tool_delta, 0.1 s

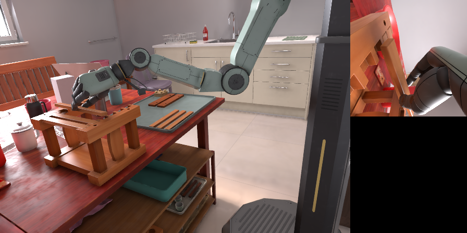R -351 243 796, -73 65 22, -49 -26 -83, 11, tips 18 35 148, 21 76 150, 8 54 77, -13 51 69. Base. Camera 469, -3 36 93, 100 9 0

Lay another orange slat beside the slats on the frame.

R500499504502499500489t500505499i500496499m500499502r500499502 B500500500
